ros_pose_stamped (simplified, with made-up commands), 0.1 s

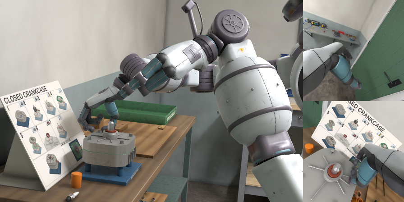R 790 26 979, 0 -2 -100, 98 19 -1, 9, tips 24 37 133, 27 80 135, 9 54 93. L 532 589 1231, 79 5 -61, 9 -100 4, 68, tips 21 2 153, 21 -118 155, 9 -54 93. Base. Camera 272 1553 1380, 21 -96 -17, -97 -23 7
right_pose: {position: {x: 0.7897, y: 0.0257, z: 0.9793}, orientation: {x: 0.636, y: 0.771, z: -0.007, w: 0.003}}
right_gripper: {position: 0.0094}
right_thumb: {thumb_x: 0.0243, thumb_y: 0.0371, thumb_z: 0.1331}
right_index: {index_x: 0.0265, index_y: 0.0797, index_z: 0.1351}
right_middle: {middle_x: 0.0088, middle_y: 0.0541, middle_z: 0.0927}
left_pose: {position: {x: 0.5319, y: 0.5894, z: 1.2314}, orientation: {x: -0.895, y: -0.047, z: -0.443, w: 0.002}}
left_gripper: {position: 0.0681}
left_thumb: {thumb_x: 0.0212, thumb_y: 0.0024, thumb_z: 0.1534}
left_index: {index_x: 0.0211, index_y: -0.1182, index_z: 0.1545}
left_middle: {middle_x: 0.0088, middle_y: -0.0539, middle_z: 0.0929}
base: {forward: 0.0000, left: 0.0000, turn_left: 0.000}

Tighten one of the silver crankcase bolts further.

right_pose: {position: {x: 0.7910, y: 0.0263, z: 0.9803}, orientation: {x: 0.482, y: 0.876, z: -0.003, w: -0.002}}
right_thumb: {thumb_x: 0.0244, thumb_y: 0.0366, thumb_z: 0.1331}
right_index: {index_x: 0.0267, index_y: 0.0797, index_z: 0.1349}
left_pose: {position: {x: 0.5319, y: 0.5892, z: 1.2316}, orientation: {x: -0.895, y: -0.047, z: -0.443, w: 0.002}}
left_gripper: {position: 0.0678}
left_thumb: {thumb_x: 0.0212, thumb_y: 0.0015, thumb_z: 0.1534}
left_index: {index_x: 0.0212, index_y: -0.1178, index_z: 0.1542}
left_middle: {middle_x: 0.0088, middle_y: -0.0539, middle_z: 0.0930}
